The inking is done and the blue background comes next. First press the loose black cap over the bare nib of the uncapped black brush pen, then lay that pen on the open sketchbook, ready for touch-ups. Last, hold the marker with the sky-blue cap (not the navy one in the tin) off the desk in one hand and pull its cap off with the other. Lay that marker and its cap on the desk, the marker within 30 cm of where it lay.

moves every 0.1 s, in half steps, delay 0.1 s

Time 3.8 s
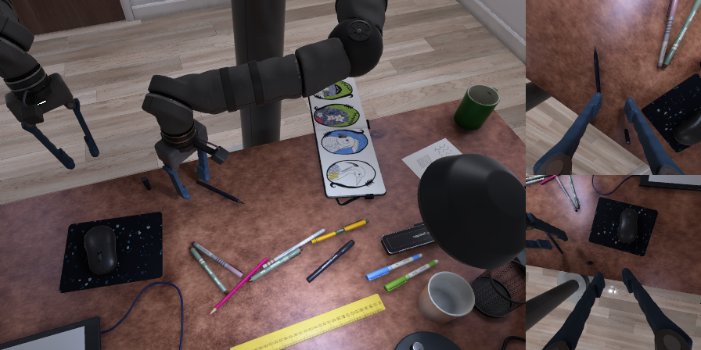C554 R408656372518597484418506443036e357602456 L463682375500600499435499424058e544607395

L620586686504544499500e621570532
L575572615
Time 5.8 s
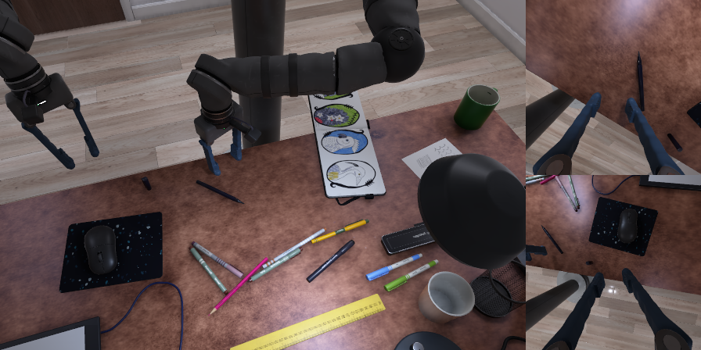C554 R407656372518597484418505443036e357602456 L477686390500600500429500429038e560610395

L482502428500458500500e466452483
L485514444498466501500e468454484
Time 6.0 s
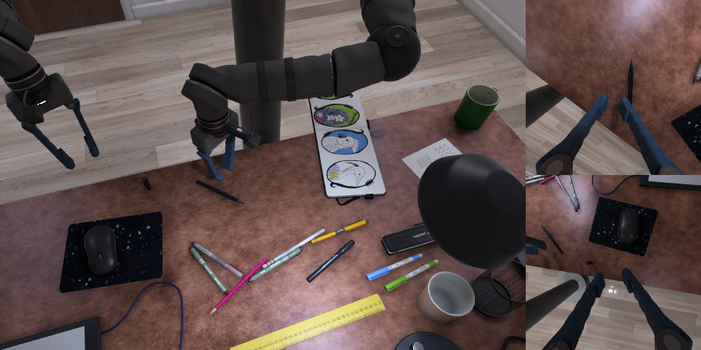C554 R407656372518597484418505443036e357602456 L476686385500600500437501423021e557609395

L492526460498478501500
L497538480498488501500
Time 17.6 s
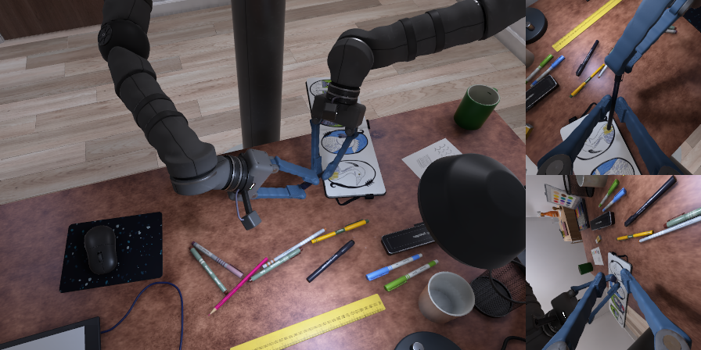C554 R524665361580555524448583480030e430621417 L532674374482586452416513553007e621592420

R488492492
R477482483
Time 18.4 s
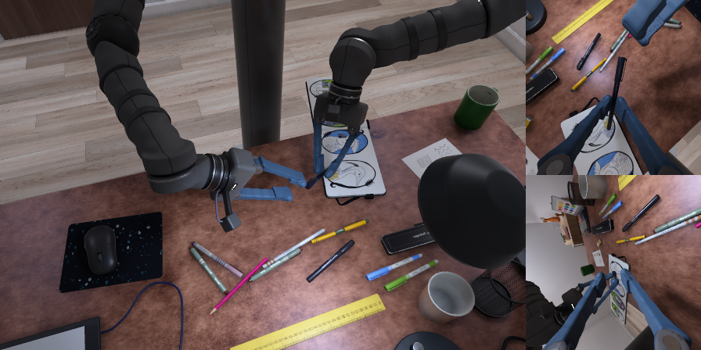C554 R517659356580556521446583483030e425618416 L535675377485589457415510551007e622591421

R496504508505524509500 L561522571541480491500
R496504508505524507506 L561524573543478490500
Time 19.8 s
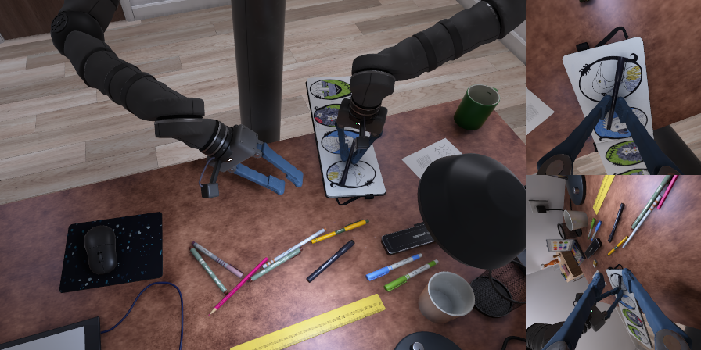C554 R515661359574567495434574512036e406618421 L554691399500600500406500533007e625590424

hold
hold
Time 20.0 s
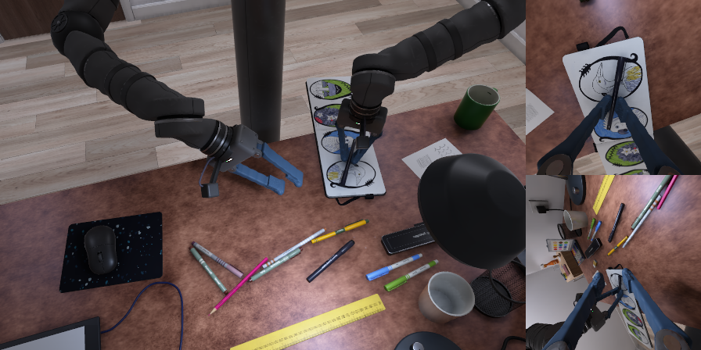C554 R515661359574567495434574512036e406618421 L554691399500600500405500533007e625590424

hold
hold
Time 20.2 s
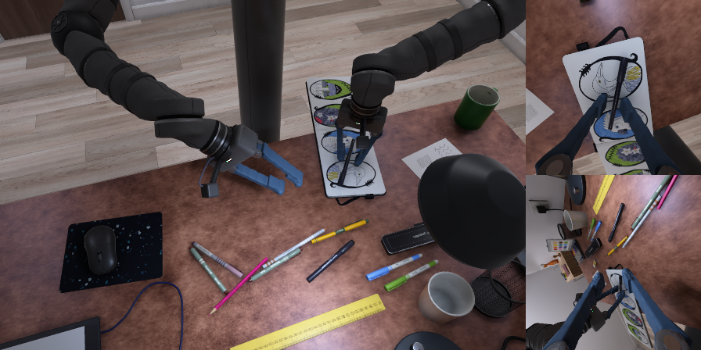C554 R515661359574567495434574512036e406618421 L554691399500600500405500533026e625590424

hold
L500498500
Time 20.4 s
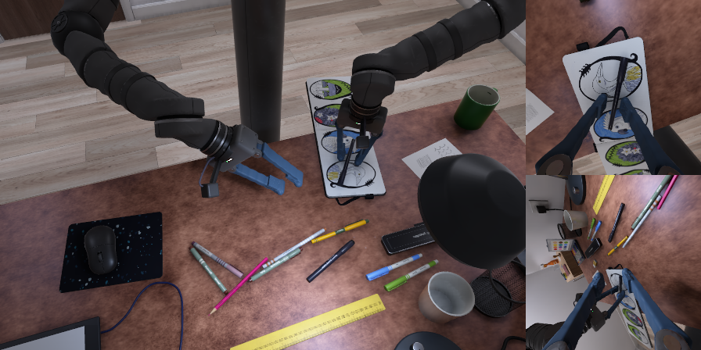C554 R515661359574567495434574512036e406618421 L554691399500600500405500533026e625590424

R502502499500502500500 L500486500
R504502499501506502500 L499470498
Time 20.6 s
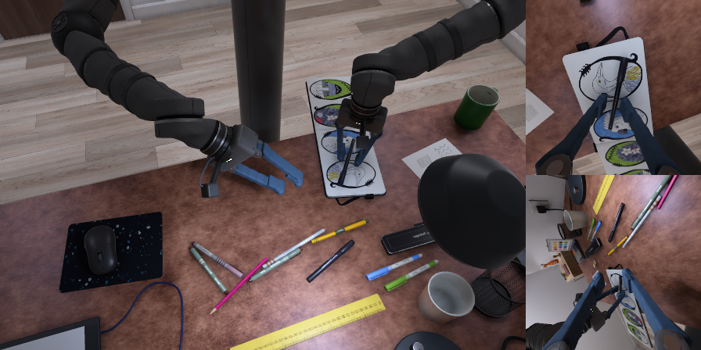C554 R515661359574567495434574512036e406618421 L554691399500600500405500533026e625590424

R508502497501510504500 L501454487500504500500
R511502494502514506500 L507446472500510500500
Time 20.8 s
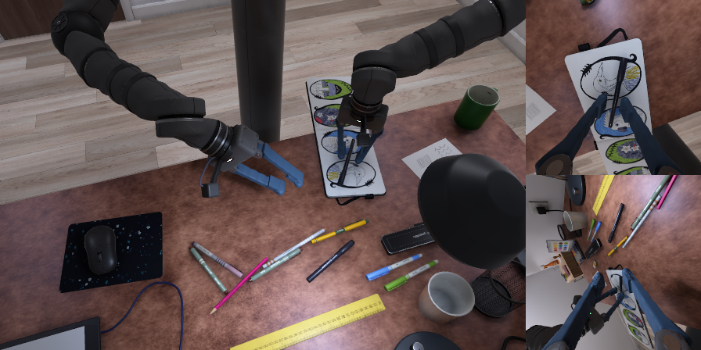C554 R515661359574567494434574513036e406618421 L554688399500600500405500533026e626589425

R512502493503518508500 L516456439500522500500
R514502493503520508500 L522472409502532499490
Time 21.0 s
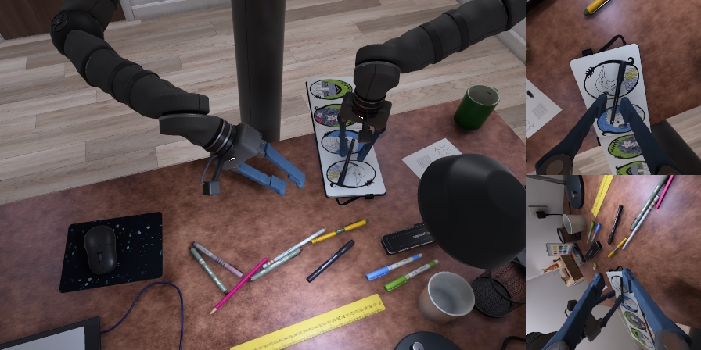C554 R516661358573568491434573516036e406617420 L555684396500600499407500536026e627587425

R514502493503520508500 L527488383502540499500
R514502491502520506500 L529496372500544500500
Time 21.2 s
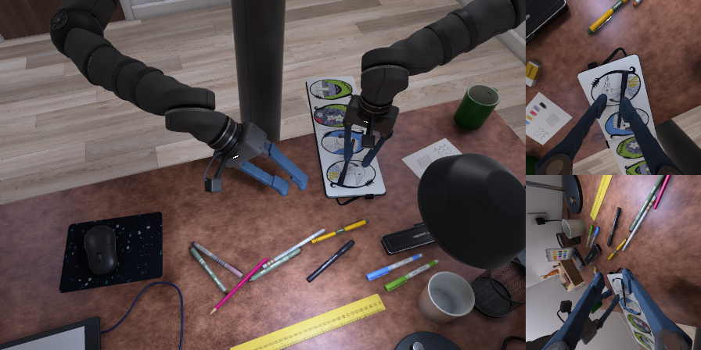C554 R517661358571570489433572520036e407616419 L556682391500600500409500542026e626586425

R512504491503520508500 L532498369500546500500e467496463
R512502493503520508500 L534500366498546501500
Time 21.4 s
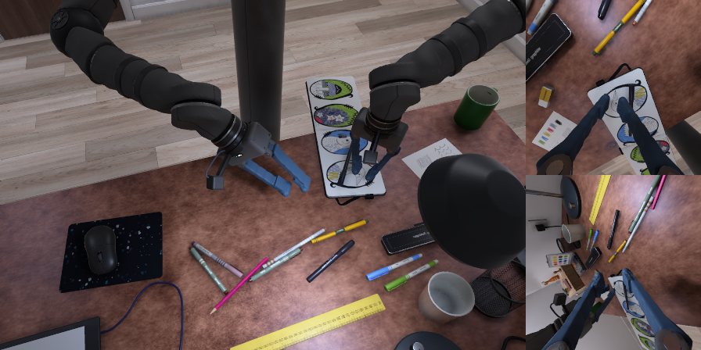C554 R518662357568571484433570525036e407615419 L559681378500600501416499555016e624585422

R514504493503520508500 L532500367497548499500
R514504493503520508500 L532500367497548499500
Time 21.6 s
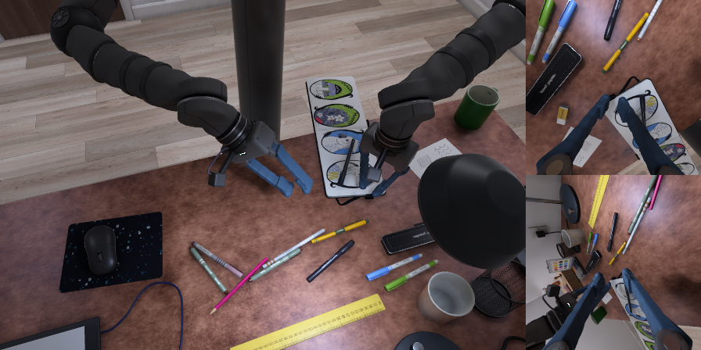C554 R519662357566573481433568529036e408614418 L561681368500600501424499565016e621585419

R514504493503522508500 L532500367497548499500
R512502493503522508500 L534502366498546501500
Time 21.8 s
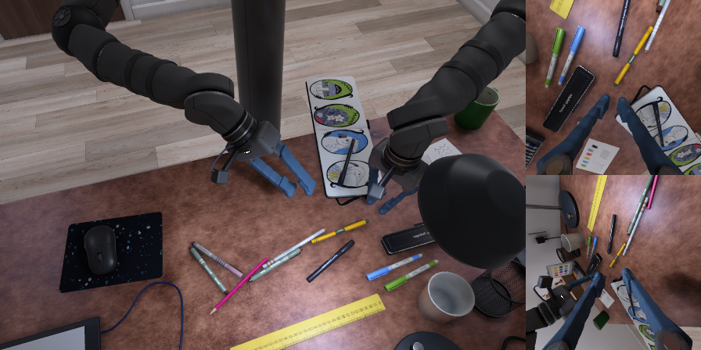C554 R521662356563574478433567534036e410613417 L564681357500600501434499575016e618586415

R512502493503520508500 L531502371498544501500
R512502493504518505500 L528502381497542499500
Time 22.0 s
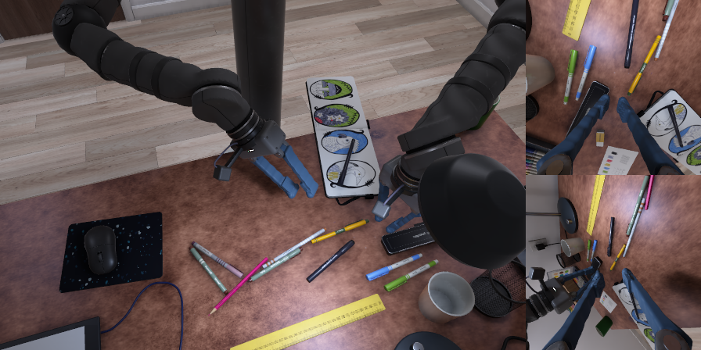C554 R521662355560576475434565539036e411612416 L567682346500600501444499583016e613588411

R511502494504514505500 L523502406497534499500
R505502496501510504500 L515502432497524499500
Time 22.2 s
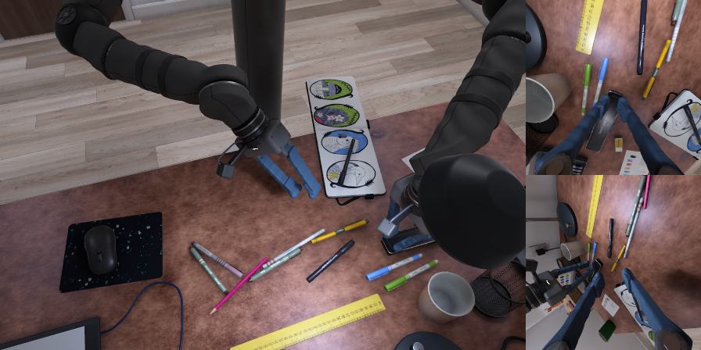C554 R523663355558577473435563542036e413611415 L569682336499600501454499589016e607590407

R504500499 L510502462497514499500
hold
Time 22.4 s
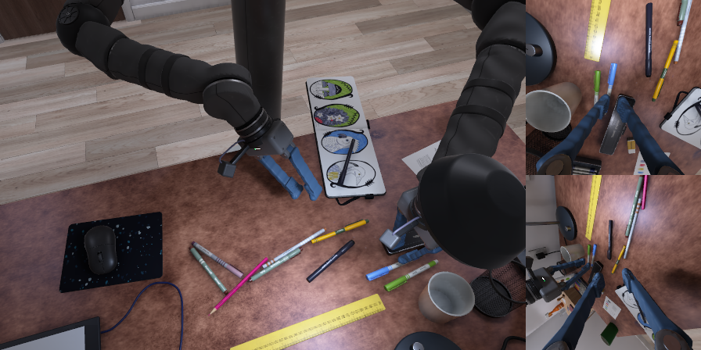C554 R523663355556578472436562545036e414611415 L570682331499600501460499592016e603591404

hold
L501500497
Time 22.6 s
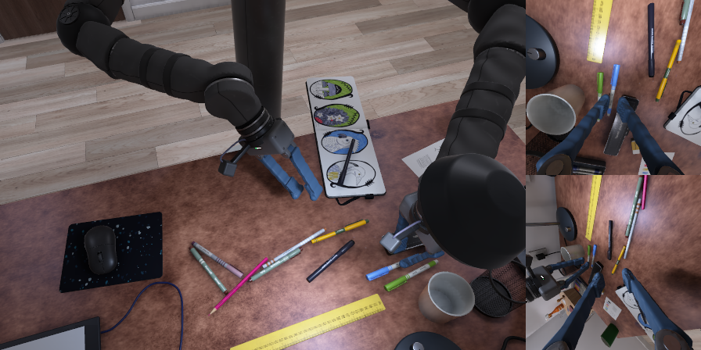C554 R523663355556578471436562545036e414611415 L570682330500600501461499592016e601592403

hold
hold
L499520498
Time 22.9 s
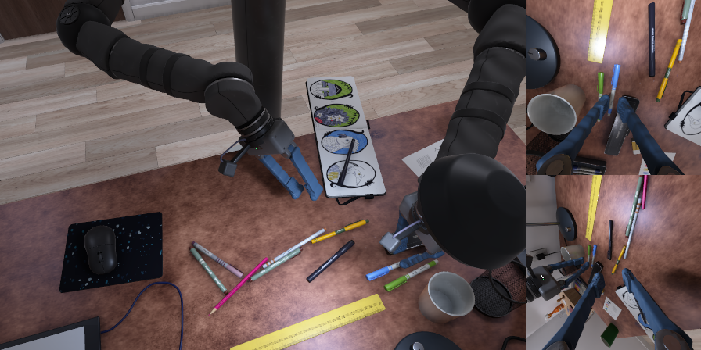C554 R523663355556578471436562545036e414611415 L570682330500600500462500592016e601592403

L497540497
L497560497500502500500
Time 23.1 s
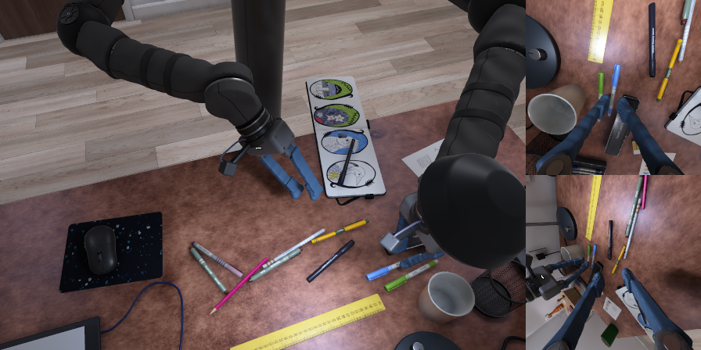C554 R523663355556578471436562545036e414611415 L570682329500600500462500592016e601592403

L499564496e476530492
L499556498
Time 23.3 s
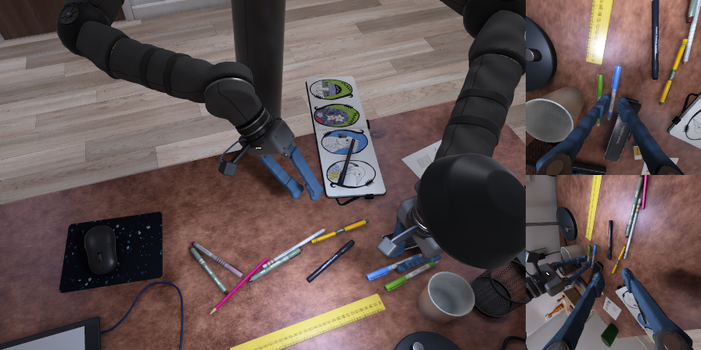C554 R523663355556578471436562545036e414611415 L570687329500600500462500592016e599595403

L499540498
L500526500
